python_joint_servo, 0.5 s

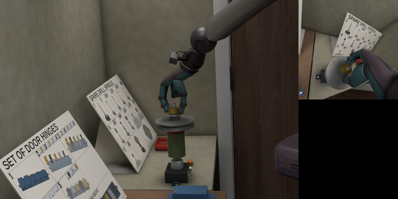R joints -51 13 -28 113 -10 21 24, 492 186 225, -2 -1 -100, 99 16 -2, 37, tips 15 20 124, 23 72 125, 6 73 125, -10 40 63, -22 41 57. Torso joints 674. Base. Camera -562 1080 559, 78 -59 -21, -61 -79 -7
arm.servo_j([-0.885, 0.226, -0.496, 1.969, -0.168, 0.369, 0.413])
arm.gripper.move(0.037)
arm.move_thumb(0.015, 0.020, 0.124)
arm.move_index(0.023, 0.072, 0.125)
arm.move_middle(0.006, 0.073, 0.125)
arm.move_ring(-0.010, 0.040, 0.063)
arm.move_little(-0.022, 0.041, 0.057)
torso.move(0.674)
base.move(0.000, 0.000, 0.000)

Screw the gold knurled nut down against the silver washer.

arm.servo_j([-0.138, 0.243, 0.130, 1.917, 0.615, 0.492, -1.011])
arm.move_thumb(0.016, 0.021, 0.124)
arm.move_ring(-0.010, 0.040, 0.066)
arm.move_little(-0.022, 0.040, 0.059)
